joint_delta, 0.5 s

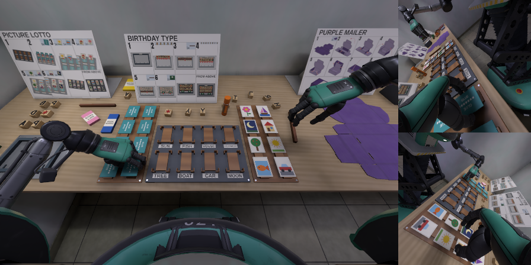R joints 21 58 5 105 100 -104 -65, 397 -333 169, 1 0 -100, 0 100 0, 44, tips 15 17 124, 24 76 125, 6 77 125, -10 40 67, -21 39 59. L joints -14 46 12 126 84 -89 -67, 303 246 33, 0 -1 -100, -1 100 -1, 53, tips 15 -13 124, 24 -81 125, 6 -81 125, -10 -40 63, -21 -39 57. Torso joints 252. Base. Head 0 48. Camera 127 0 493, 57 0 -82, 0 -100 0

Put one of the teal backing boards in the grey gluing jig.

Rt500501501i500500500m500500500r500501499l500500500 L638482324564426518666485t500494499i500504500m500505499r500500496l500499497 B500500500 E500500
